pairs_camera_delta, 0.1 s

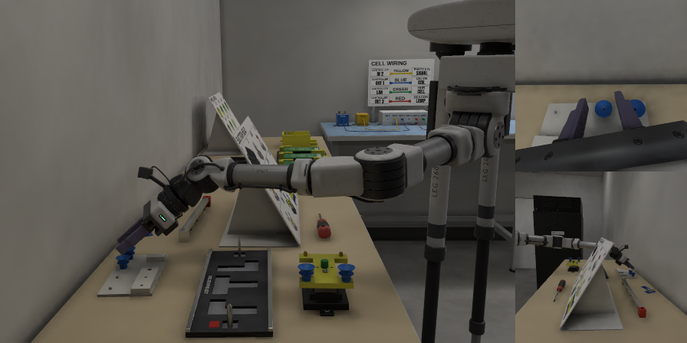R -281 152 1097, -76 65 -1, -19 -20 96, 42. Base. Camera 436, -2 -98 -21

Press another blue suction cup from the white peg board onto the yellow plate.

position x=+0 y=+3 z=+0 rotation rx=+0.0 ry=+0.3 rz=+0.0 | base forward=+0 left=+0 turn_left=+0.0
